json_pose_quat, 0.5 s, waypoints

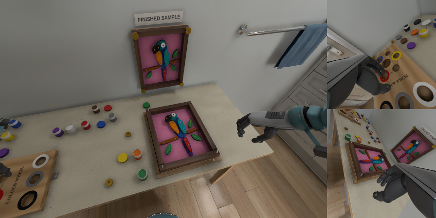R 400 -294 145, 0 1 -100, 65 76 0, 27, tips 15 26 125, 24 67 126, 6 68 125. L 281 521 99, 1 0 -100, 38 -93 1, 34, tips 15 -22 124, 24 -71 126, 7 -71 126. Base. Head 0 49. Camera 164 0 555, 66 0 -75, 0 -100 0
{"right": {"position": [0.400, -0.294, 0.145], "rotation": [0.000, -0.344, -0.939, -0.003], "gripper": 0.027, "thumb": [0.015, 0.026, 0.125], "index": [0.024, 0.067, 0.126], "middle": [0.006, 0.068, 0.125]}, "left": {"position": [0.281, 0.521, 0.099], "rotation": [0.003, 0.981, 0.192, 0.003], "gripper": 0.034, "thumb": [0.015, -0.022, 0.124], "index": [0.024, -0.071, 0.126], "middle": [0.007, -0.071, 0.126]}, "base": [0.000, 0.000, 0.000], "head": [0.000, 0.849]}

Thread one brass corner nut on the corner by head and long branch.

{"right": {"position": [0.401, -0.294, 0.145], "gripper": 0.028, "thumb": [0.015, 0.025, 0.125]}, "left": {"position": [0.214, 0.626, 0.099], "rotation": [0.000, 0.936, 0.352, 0.001], "index": [0.024, -0.071, 0.125]}, "base": [0.000, -0.001, 0.000], "head": [-0.015, 0.851]}
